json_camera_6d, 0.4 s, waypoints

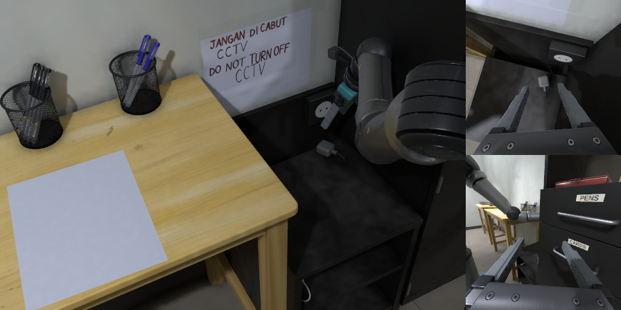R 666 -93 942, -94 -12 32, 32 -64 70, 80. L 246 -93 1306, -19 50 85, 70 -53 47, 60. Camera 994, -6 -72 -69
{"right": {"position": [0.666, -0.093, 0.942], "rotation": [-0.114, -0.761, -0.639, 0.320, -0.637, 0.702], "gripper": 0.080}, "left": {"position": [0.246, -0.093, 1.306], "rotation": [-0.685, -0.686, 0.246, 0.702, -0.531, 0.474], "gripper": 0.060}}

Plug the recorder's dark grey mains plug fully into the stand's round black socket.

{"right": {"position": [0.669, -0.065, 0.967], "rotation": [-0.115, -0.761, -0.639, 0.320, -0.637, 0.701], "gripper": 0.080}, "left": {"position": [0.249, -0.066, 1.332], "rotation": [-0.685, -0.686, 0.245, 0.702, -0.531, 0.474], "gripper": 0.060}}
